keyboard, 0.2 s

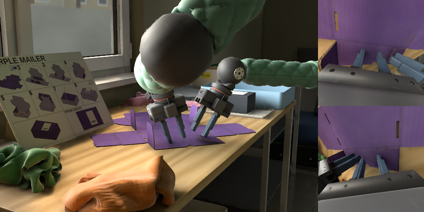R 127 303 1145, -47 87 -15, 83 49 26, 34. L 52 317 1121, 29 95 9, 91 -30 29, 35. Base. Camera 338, 0 19 98, 100 0 0

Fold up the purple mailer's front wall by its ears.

R> a1 r35 w8 i1 l1 L> a1
